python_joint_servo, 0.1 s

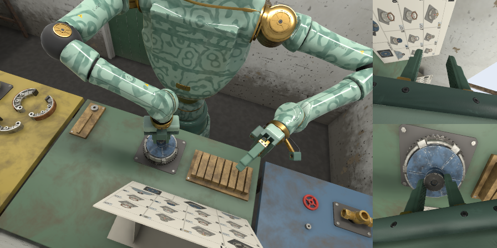R joints 98 10 -113 104 -117 80 -131, 380 -5 96, 0 0 -100, -38 93 0, 33. L joints 55 88 -77 136 -39 -24 35, 456 256 260, 84 -51 -17, 15 -8 99, 44. Torso joints 358. Base. Camera 742 126 807, -54 -8 -84, -29 95 10
right.servo_j([1.707, 0.182, -1.973, 1.821, -2.044, 1.398, -2.280])
right.gripper.move(0.033)
left.servo_j([0.953, 1.544, -1.349, 2.366, -0.678, -0.423, 0.607])
left.gripper.move(0.044)
torso.move(0.358)
base.move(0.000, 0.000, 0.000)

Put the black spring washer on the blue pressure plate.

right.servo_j([1.692, 0.180, -1.983, 1.813, -2.056, 1.385, -2.274])
right.gripper.move(0.028)
left.servo_j([0.953, 1.543, -1.349, 2.365, -0.679, -0.423, 0.608])
